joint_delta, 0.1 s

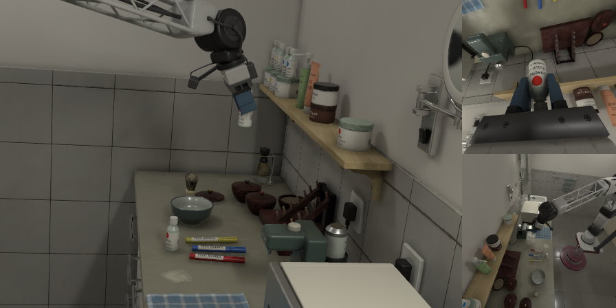R joints -29 10 16 78 -15 54 36, 858 427 395, 42 0 -91, 0 100 0, 30. Camera 546 -1101 713, 18 95 -27, 98 -16 9

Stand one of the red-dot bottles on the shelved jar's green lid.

R525519483466514525463495
